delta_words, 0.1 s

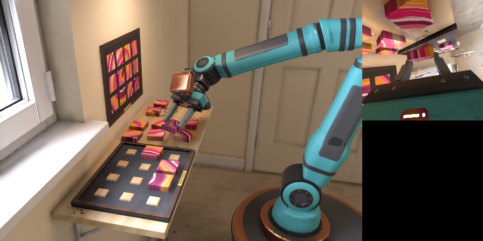R -21 453 957, -51 59 -62, 77 0 -64, 54. Camera 1372, 0 42 91, 100 0 0

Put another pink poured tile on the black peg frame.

R right 1 down 3 near 52 ccw 13 close 10
